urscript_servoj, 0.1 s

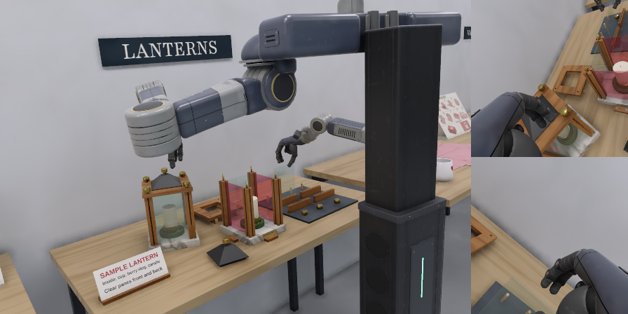R joints 60 34 -78 96 24 -48 12, 567 -176 193, 28 8 -96, 93 24 29, 30, tips 15 24 124, 24 69 126, 6 69 126, -10 40 66, -22 39 60. L joints 94 81 -84 109 96 -63 -19, 411 340 325, 0 -1 -100, -85 52 0, 62, tips 15 -8 125, 24 -85 125, 6 -85 126, -10 -40 66, -21 -39 60. Torso joints 694. Base. Camera -669 716 591, 86 -46 -23, -49 -87 -8
servoj([1.0475, 0.5865, -1.3678, 1.6778, 0.4162, -0.8422, 0.2109]) # right
rq_move(176) # right
set_thumb([0.015, 0.024, 0.124]) # right
set_index([0.024, 0.069, 0.126]) # right
set_middle([0.006, 0.069, 0.126]) # right
set_ring([-0.010, 0.040, 0.066]) # right
set_little([-0.022, 0.039, 0.060]) # right
servoj([1.6467, 1.4186, -1.4653, 1.9063, 1.6709, -1.1039, -0.3373]) # left
rq_move(90) # left
set_thumb([0.015, -0.008, 0.125]) # left
set_index([0.024, -0.085, 0.125]) # left
set_middle([0.006, -0.085, 0.126]) # left
set_ring([-0.010, -0.040, 0.066]) # left
set_little([-0.021, -0.039, 0.060]) # left
set_torso([0.694])
set_base([0.000, 0.000, 0.0000])

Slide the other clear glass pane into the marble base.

servoj([1.0690, 0.5507, -1.3939, 1.6326, 0.4080, -0.7810, 0.1751]) # right
set_thumb([0.015, 0.025, 0.124]) # right
set_index([0.024, 0.070, 0.126]) # right
set_middle([0.005, 0.069, 0.126]) # right
set_little([-0.021, 0.039, 0.059]) # right
set_thumb([0.015, -0.007, 0.125]) # left
set_little([-0.021, -0.039, 0.059]) # left
set_base([0.000, 0.000, -0.0001])
